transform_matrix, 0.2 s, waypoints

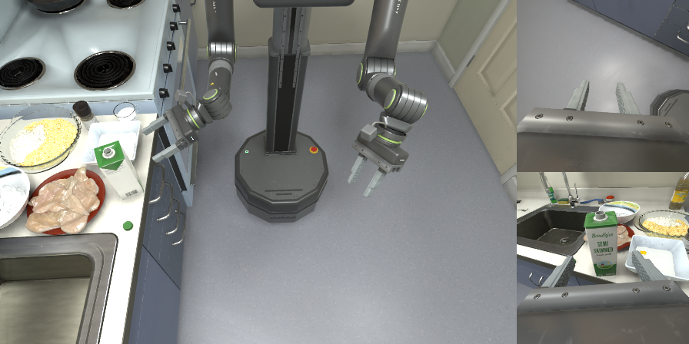R 448 -430 156, 39 -87 -31, -91 -41 0, 95. L 620 100 195, 42 -31 -85, -84 -48 -24, 44. Camera 1013 -157 869, -54 2 -84, 3 100 0
right matrix: 0.126 -0.913 0.387 0.448 -0.283 -0.407 -0.868 -0.430 0.951 0.000 -0.310 0.156; gripper: 0.095
left matrix: 0.331 -0.844 0.422 0.620 -0.822 -0.478 -0.311 0.100 0.464 -0.244 -0.851 0.195; gripper: 0.044

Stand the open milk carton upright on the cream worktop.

done
